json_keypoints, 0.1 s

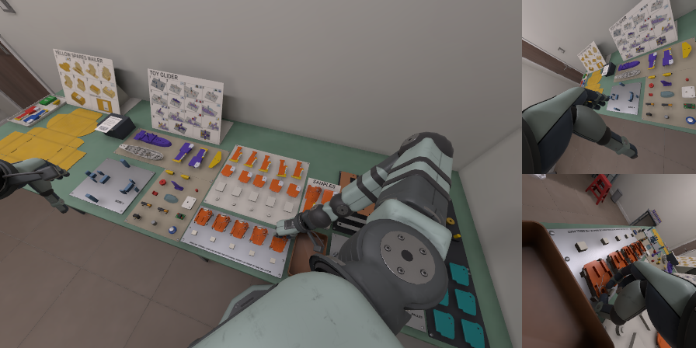R 268 -232 21, -1 -1 -100, 58 81 -2, 5, tips 15 25 90, 15 50 92, 6 37 54, -8 35 49. L 520 212 389, 0 0 -100, -100 0 0, 81, tips 13 10 103, 18 -89 104, 3 -89 105, -11 -90 102. Base. Head -31 54. Camera 116 -39 748, 50 -30 -81, -52 -85 0
{"right": {"points": [269.6, -230.7, 141.2, 260.6, -242.3, 21.4, 275.3, -221.5, 21.0], "thumb": [14.5, 25.4, 90.5], "index": [15.1, 49.7, 91.8], "middle": [5.7, 37.1, 54.4], "ring": [-8.1, 34.9, 49.0]}, "left": {"points": [520.3, 212.2, 508.9, 469.8, 212.3, 389.0, 570.4, 212.3, 388.8], "thumb": [12.6, 10.3, 103.3], "index": [17.8, -89.0, 104.3], "middle": [3.4, -89.5, 105.3], "ring": [-10.6, -90.1, 102.1]}, "base": [0.0, 0.0, 0.000], "head": [-0.549, 0.948]}

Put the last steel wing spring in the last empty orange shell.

{"right": {"points": [269.6, -230.7, 141.3, 260.7, -242.0, 21.5, 275.2, -221.7, 21.1], "thumb": [14.0, 24.8, 90.5], "middle": [5.6, 37.1, 54.3], "ring": [-8.1, 35.0, 48.9]}, "left": {"points": [520.2, 212.3, 508.9, 469.7, 212.3, 389.0, 570.3, 212.3, 388.8]}}
